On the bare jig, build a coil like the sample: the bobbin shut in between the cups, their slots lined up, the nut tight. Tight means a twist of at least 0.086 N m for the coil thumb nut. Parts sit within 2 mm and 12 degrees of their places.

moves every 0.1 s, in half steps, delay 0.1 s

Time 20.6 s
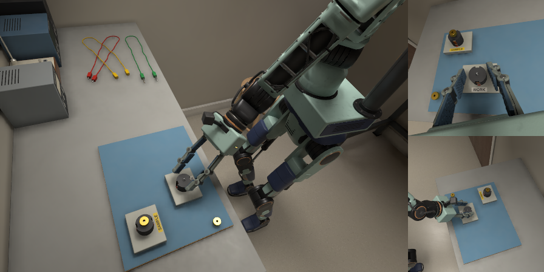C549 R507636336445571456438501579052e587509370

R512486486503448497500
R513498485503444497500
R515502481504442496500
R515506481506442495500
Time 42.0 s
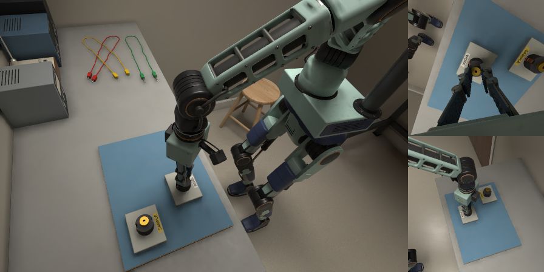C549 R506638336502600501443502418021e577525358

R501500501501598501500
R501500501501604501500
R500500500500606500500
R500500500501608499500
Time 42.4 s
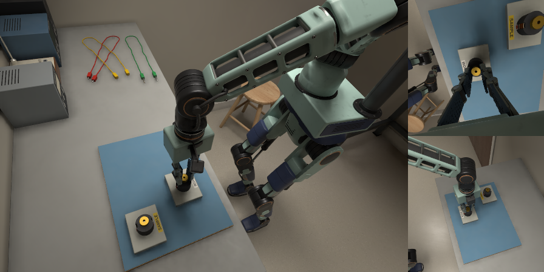C549 R506638336501600500402501482021e581528352

R500500500501608499500
R501500501500606500500e518526473
R501500501500606500500
R500500500503606500500
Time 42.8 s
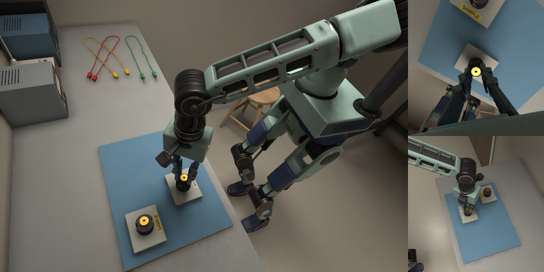C549 R506638336501600499420501560021e585534347

R500500500503606500500
R500500500501606499500
R500500500500608500500
R500500500500606500500
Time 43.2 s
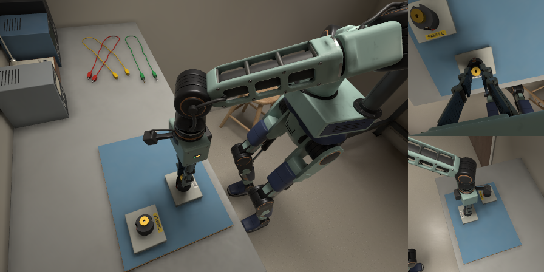C549 R506638336502600500479501598021e587539342

R500500500500606500500e512532481
R500500500501608499500
R500500500501608499500
R500500500501608499500
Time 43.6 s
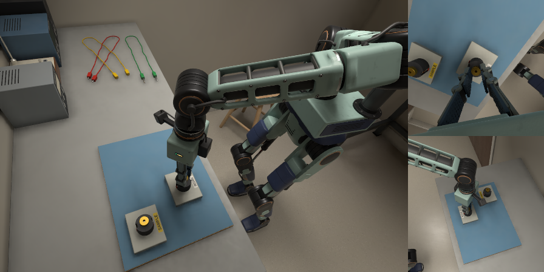C549 R506638336501600499565500576021e589546339

R500500500501608499500
R500500500501606499500
R501500501500606500500e509528486
R501500501500608500500
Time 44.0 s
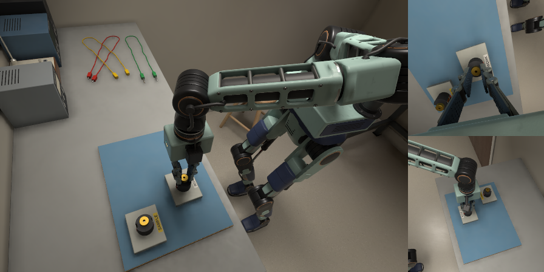C549 R506638335501600499600499505021e591551336

R500500500501606499500
R500500500501602499500
R500500500501592499500
R500500500500566500500
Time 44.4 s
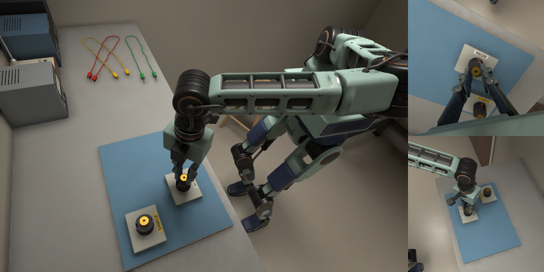C549 R506638335501600499580499441021e591555335

R501500501500532500500
hold
hold
R500500500500500500510
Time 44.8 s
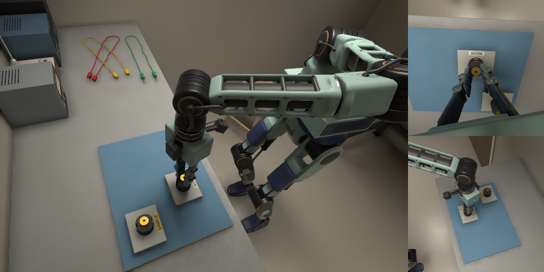C549 R506638335501600499565499424021e592556334

hold
hold
hold
R500500500500494500500e501504499
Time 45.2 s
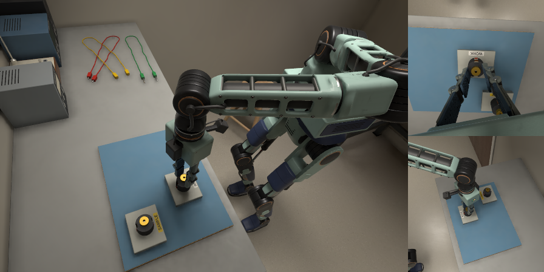C549 R506638335501600499565499424031e592556334

R501500501500464500500e500500500
R501500501500430500500
R499500501500408500500
R500500500500398500500
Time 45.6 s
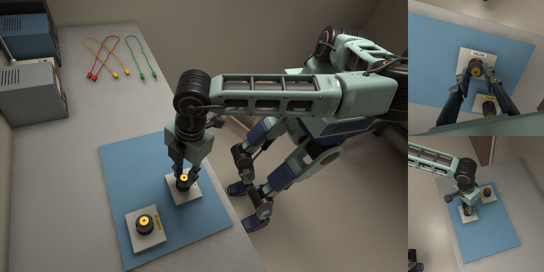C549 R506638336501600499592499461031e591554335

R500500500501392501500e498480507
R500500500500394500500
R500500500500394500500
R499500499500392500500e498478510
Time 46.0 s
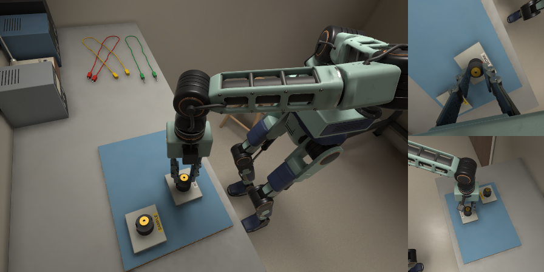C549 R506638336501600500595499531031e590548337

R501500499500394500500
R500498500500394500500
R500498500499394501500
R500500500499392501500e495476513
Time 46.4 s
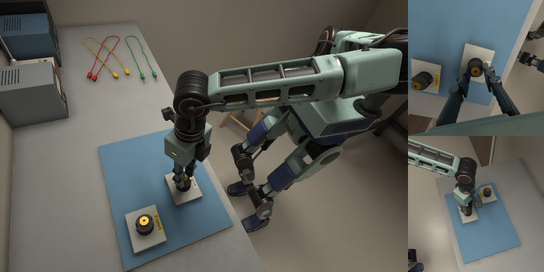C549 R506638336501600500533500594031e589543340

R500500500500392500500
R500500500500394500500
R500500500500394500500
R501500501500396500500
